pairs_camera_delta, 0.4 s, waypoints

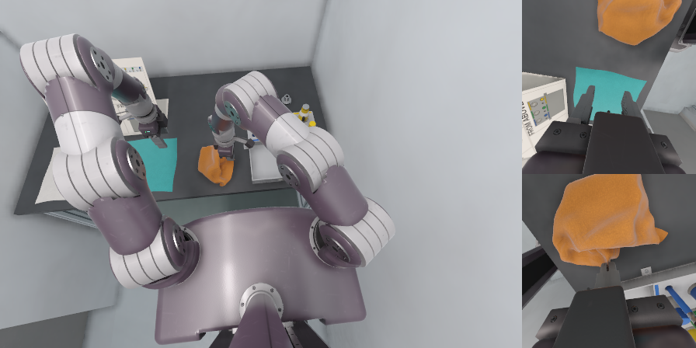R -122 -68 898, 0 41 91, 4 -91 41, 2. L -350 -128 807, 0 41 91, 10 91 -41, 50. Base. Head -6 66. Camera 854, 0 -41 -91

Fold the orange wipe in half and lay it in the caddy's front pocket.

R: position x=+6 y=-24 z=-63 rotation rx=-0.1 ry=+0.0 rz=-0.2 grip=-1 | L: position x=+0 y=+0 z=+0 rotation rx=+0.0 ry=-0.2 rz=-0.3 | base forward=+0 left=+0 turn_left=+0.0
